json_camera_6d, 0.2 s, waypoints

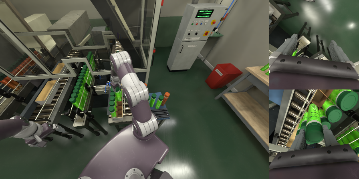R -173 -8 870, -12 52 84, -64 61 -47, 51. L -483 285 536, 0 62 79, -71 56 -44, 94. Base. Head -45 52. Camera 1040, 0 -61 -79
{"right": {"position": [-0.173, -0.008, 0.870], "rotation": [0.759, 0.597, -0.261, -0.640, 0.608, -0.470], "gripper": 0.051}, "left": {"position": [-0.483, 0.285, 0.536], "rotation": [0.706, 0.557, -0.436, -0.708, 0.557, -0.435], "gripper": 0.094}, "base": [0.000, 0.000, 0.000], "head": [-0.785, 0.907]}

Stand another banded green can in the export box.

{"right": {"position": [-0.172, 0.001, 0.883], "rotation": [0.758, 0.598, -0.259, -0.640, 0.607, -0.472], "gripper": 0.041}, "left": {"position": [-0.483, 0.285, 0.536], "rotation": [0.706, 0.558, -0.435, -0.708, 0.557, -0.435], "gripper": 0.094}, "base": [0.000, 0.000, 0.000], "head": [-0.784, 0.907]}
